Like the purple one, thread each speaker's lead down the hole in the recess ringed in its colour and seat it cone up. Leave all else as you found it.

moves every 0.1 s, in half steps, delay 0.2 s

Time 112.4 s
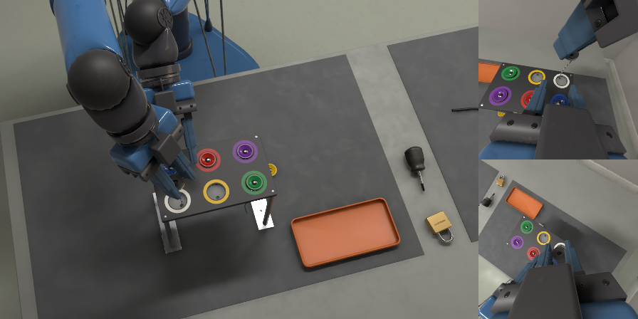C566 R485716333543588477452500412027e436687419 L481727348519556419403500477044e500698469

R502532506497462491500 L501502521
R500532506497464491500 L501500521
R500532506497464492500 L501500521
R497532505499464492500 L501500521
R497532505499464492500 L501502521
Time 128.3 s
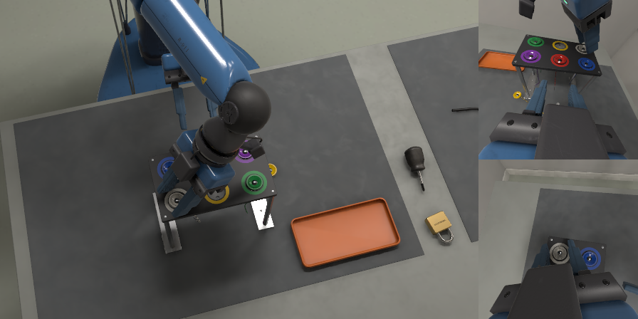C566 R478736334451582469446500584038e461670416 L489741372516547413402500482044e511709496

hold
hold
hold
R500500500500500500483
hold
hold
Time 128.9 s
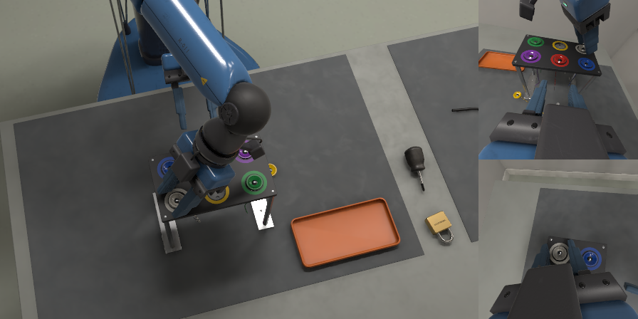C566 R478736334451582469446500584038e461669415 L489741372516547413402500482044e511709496

hold
hold
hold
hold
R500500500500500500492
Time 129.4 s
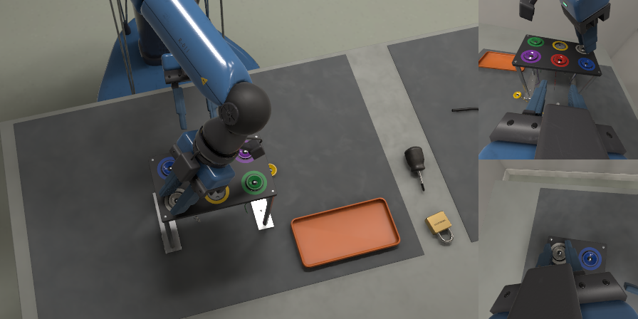C566 R478736334451582469446500584027e461670416 L489741372516547413402500482044e511709496

hold
hold
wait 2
R497502499
hold
hold
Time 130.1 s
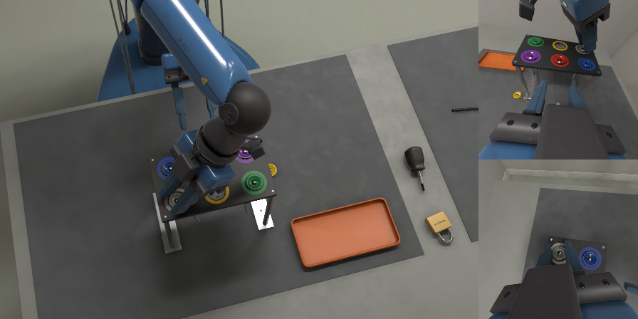C566 R478736334451582469446500584027e461669415 L489741372516547413402500482044e511709496

hold
R499502498500492500500
R499500498500482500500
R499500498500472500500
R501500497500466500500
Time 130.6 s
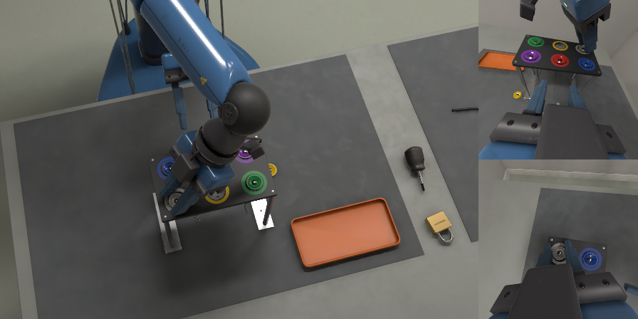C566 R478736334452582468444500583027e460671416 L489741372516547413402500482044e511709496

R502500499500462500500
R502500499500462500500
R503500497500462500500
R503500497500462500500
R504500499500462500500
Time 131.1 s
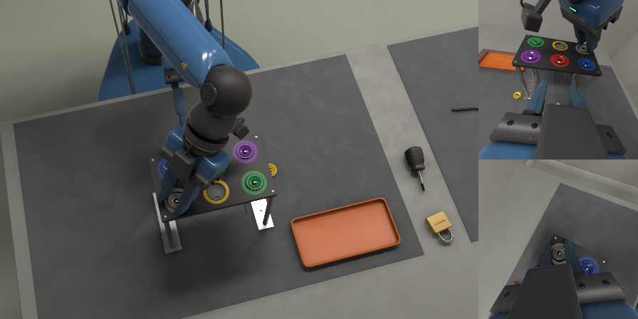C566 R478736333465582455421500561027e453685425 L489741372516547413402500482044e511709496

R504500499500462500500
R504500499500462500500
R502500499500462500500
R504500501500462500500
R504500499500462500500
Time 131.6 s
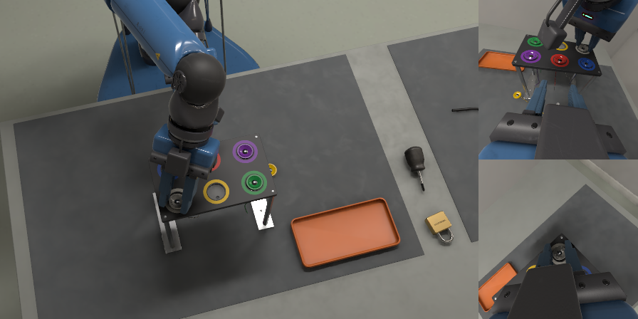C566 R479736333485582445403500525027e444694433 L489741372516547413402500482044e511709496

R502500499500462500500
R503500501499462498500
R503500501500462500500
R504500501500462500500
R504500501500462500500
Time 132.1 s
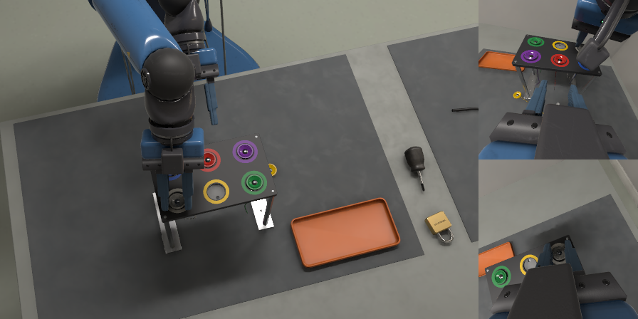C566 R480736333505582443400500492027e439697436 L489741372516547413402500482044e511709496

R503500501500462500500
R503500501500464500500
R503500501500464500500
R503500501500462500500
R503500501500462500500
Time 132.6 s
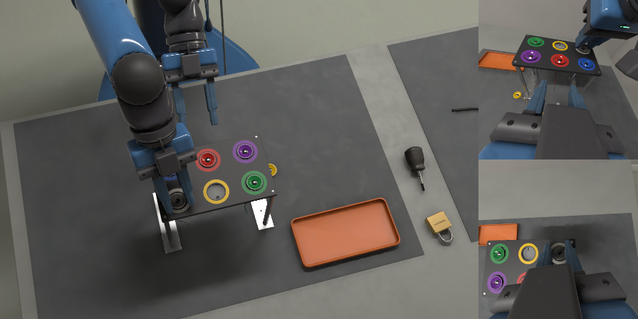C566 R481736333526582449411500455027e434699436 L489741372516547413402500482044e511709496

R503500501500462500500
R503500501500464500500
R503500501498472501500
R501500502498482501511
R500500500500490500500
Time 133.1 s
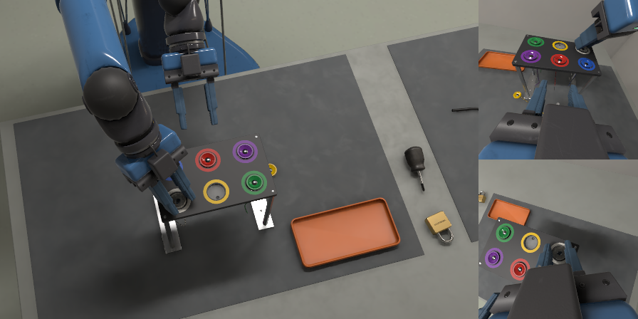C566 R482736334542582461432500427027e432697432 L489741372516547413402500482044e511709496

hold
hold
hold
hold
hold
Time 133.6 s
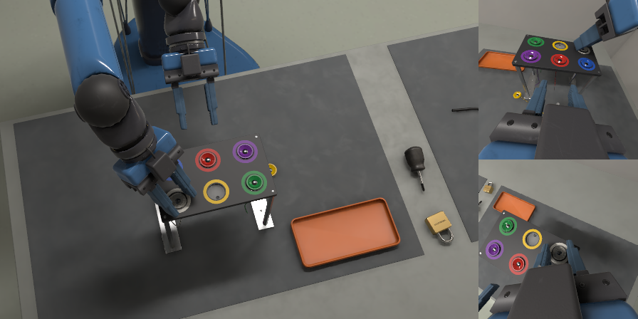C566 R482736334545582464437500422038e432696431 L489741372516547413402500482044e511709496

hold
hold
hold
hold
hold
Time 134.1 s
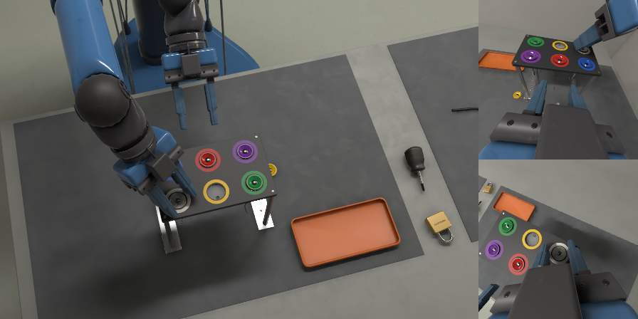C566 R482736334545582464437500423038e432696431 L489741372516547413402500482044e511709496

hold
hold
hold
hold
R501498502 L505502503500506500500
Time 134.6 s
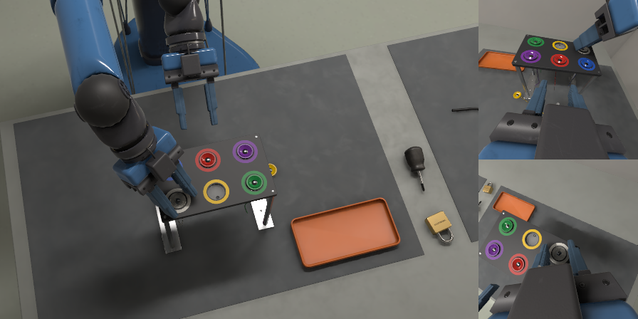C566 R482736334545582464437500423038e432696431 L489741372516547413402500482044e511709496

R503496503497502499500 L514508504503512501500
R504490505496506495500 L527514506509518501500
R504486507496508493506 L535518510511526501503
R507484508493506492500 L540522512513532500500
R507484508493506492500 L543522509513532500500
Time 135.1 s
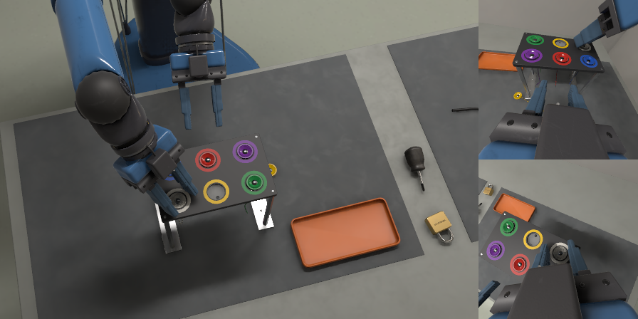C566 R483735334545581462435500424038e431697432 L492743372509549414400500490044e514710498

R507484508494508494500 L540522508512532498500
R506486506494508494500 L539522508512534498500
R506486506491508492500 L538524506512534498500
R504484507493508492500 L537522505513534496500
R505484509494506494500 L535522503513534494500
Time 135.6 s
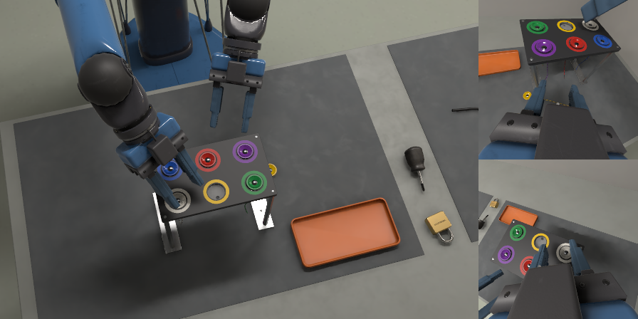C566 R485731336548574453429500429044e430701439 L504750375481560422403500524047e518710500

R506486506492506494500 L532522500511532494500
R506486506494508494500 L530524494513532494500
R506484506494508494500 L528524491513534494500
R506486506492508494500 L528524489512534492500
R506486506491506492500 L525524487511532490500
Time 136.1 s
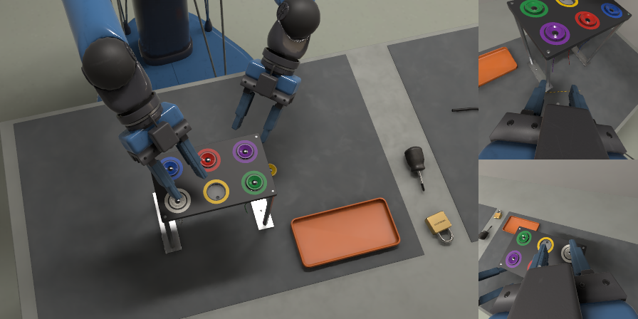C566 R486726338548568444425500434044e429704444 L513756374462570439415500553047e523707487

R505486509494506494500 L524522484510532491500
R505486509494508494500 L522522484510532491500
R506486506492508494500 L524522484510532491500
R504486507492506494500 L523520486510530491500
R504490505494504496500 L516512491506520492500
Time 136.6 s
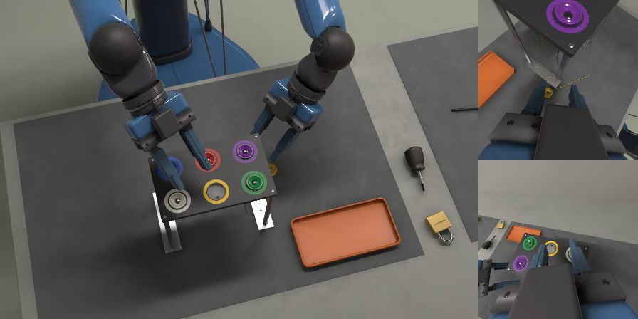C566 R488723340548561437421500439044e429705449 L519762371453577457433500574047e528701472

R503494503 L509508495504512494500
L504504499
L502498499499502498500
hold
hold
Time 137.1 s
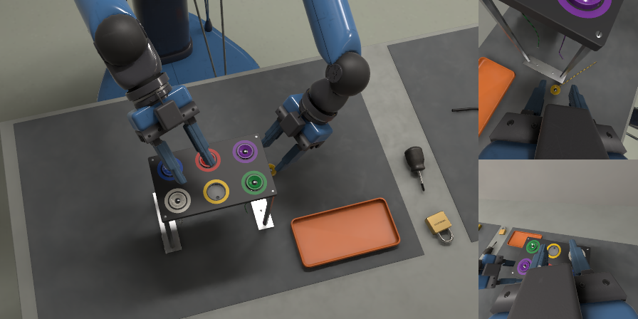C566 R489721341548557433419500442044e428706451 L523766368451582470447500585047e532693460

R500502500 L500502500
R500512500e501512502 L500512500e500510500
R500526500e501528502 L500526500e500528500
R500538500e501540502 L498538501e500540500
R500540500e500542500 L499540498e500542500
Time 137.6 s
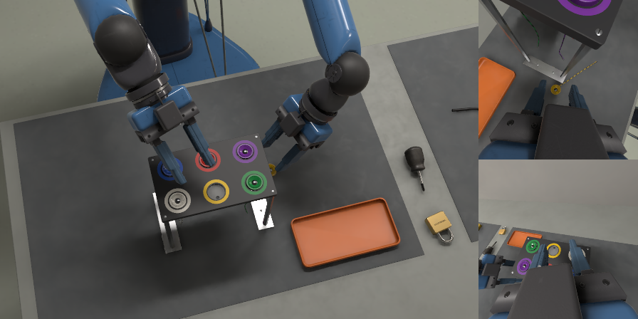C566 R489723341548557433419500442044e428709451 L523767368451582470448500585047e532696460

R500532500e500536500 L500534500e500538500
R500518500e500522500 L500518500e501522502
hold
hold
hold
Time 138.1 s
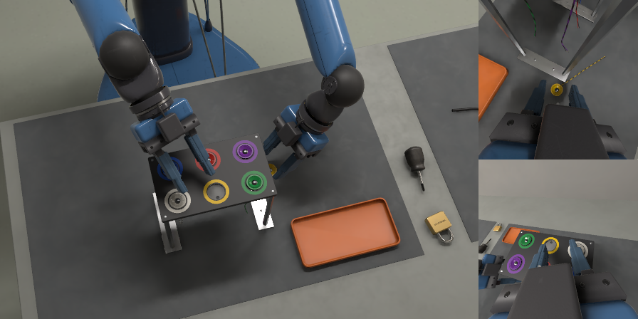C566 R489731341548557433419500442044e428716451 L523776368451582470447500585047e532703460

hold
L497504499500500500491
L492510496
L490518495
L492520496
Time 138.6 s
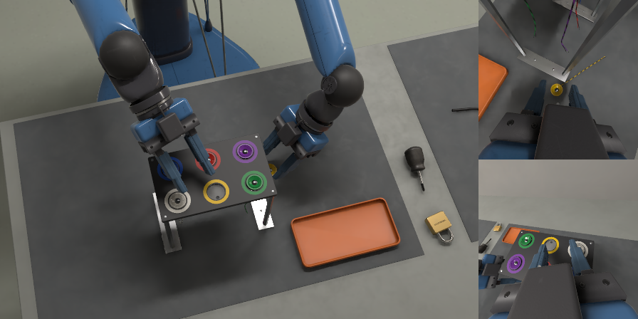C566 R489731341548557433419500442044e428716451 L523776368451582470447500585047e532703459

L495516497
L498512501
L498508501
L500502500
hold
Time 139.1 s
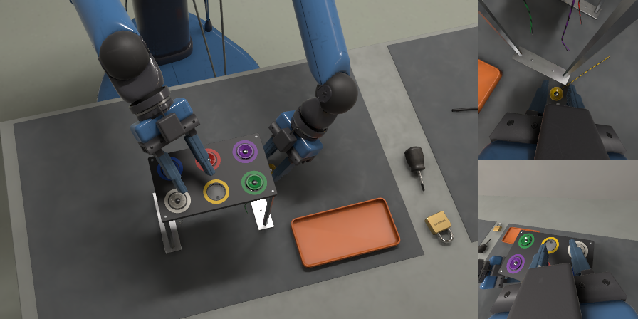C566 R489731341548557433419500442044e428716451 L521781367451582470447500585038e532700456

L500498500500500500462
hold
hold
hold
hold
hold
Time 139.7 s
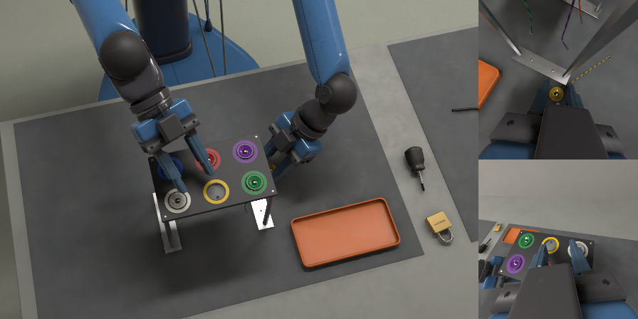C566 R489731341548557433419500442044e428716451 L521781367451582470447500585027e532700456

hold
hold
R499498503500502500500 L498486507500496500500
R497496505 L494470515500492500500
R494494508 L489452523500488500500
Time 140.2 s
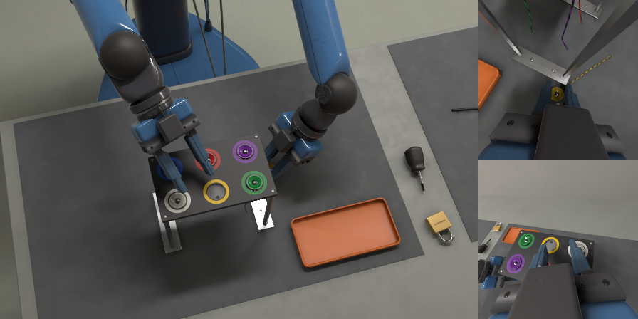C566 R488731341547557433418500442044e428716451 L521780367452582469446500584027e532702458

R493494511497502499500 L484434528502484499500
R493494511 L476422531502482499500
R494494513500502500500 L470410529502478499500
R492494513500502500500 L462404525502478499500
R492494513500502500500 L457402516502478499500
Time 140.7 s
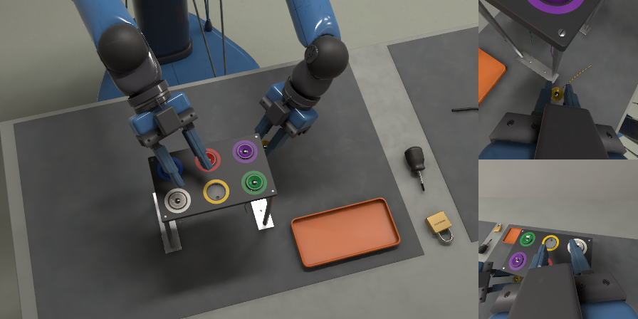C566 R487730343547556432418500443044e427717453 L517764374457583464435500576027e527711472

R492494513500502500500 L454402509502476499500
R492492513499502498500 L453402503504476499500
R492494513499504498520 L454400500504478499500
R492494513 L459398497502476499500
R492492513498502501500 L467396494502474499500
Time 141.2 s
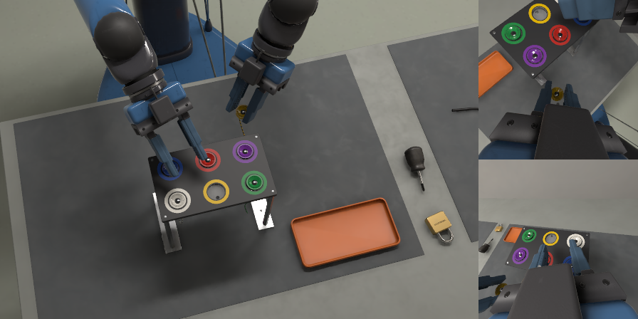C566 R485728348545556431416501446044e426718458 L504734377469584456419500558027e520714477

R492492513498502501500 L476394491502474499500
R492492515500504500500 L485392486502472499500
R492492515499504498500 L492394477502470499500
R494492515499504498500 L500404462502468499500
R496494514500504500500 L508422442502464499500
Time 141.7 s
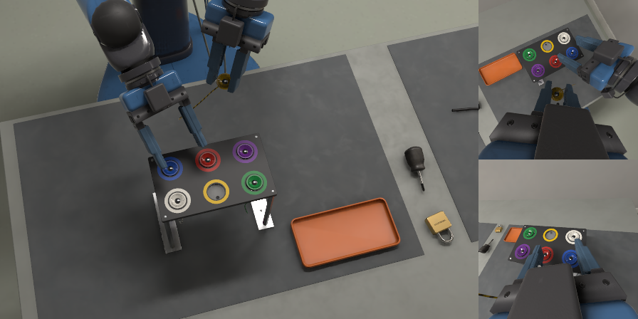C566 R482726352543555429415500448064e424719462 L498705374482585451406500535027e514707464

R503494508498506501500 L514446422502462499500
R509496501498506501500 L516474406502462499500
R519500494500506500500 L512494403500464500500
R529504484502506499500 L505506408500466500500
R534506476502506499500 L496510423499470498500
